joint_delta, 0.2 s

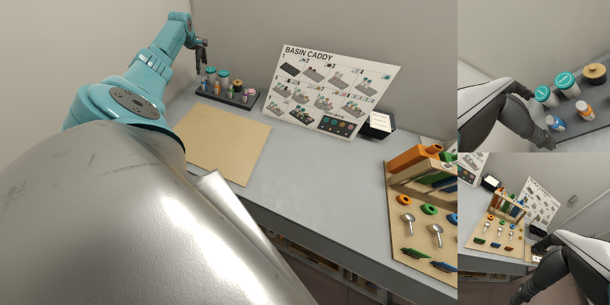R joints 37 60 0 120 61 -98 25, 461 -391 261, 0 -1 -100, 100 0 0, 96, tips 15 -12 123, 21 106 124, 4 106 125. L joints 46 67 -3 42 48 -63 2, 437 783 156, 0 0 -100, -72 -70 -1, 92, tips 15 6 124, 21 -98 127, 4 -103 125. Torso joints 314. Base. Camera 106 59 538, 32 47 -82, 83 -56 0

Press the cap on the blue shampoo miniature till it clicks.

L461496500539449502636493t500496500i500498499m500505500 B500500500
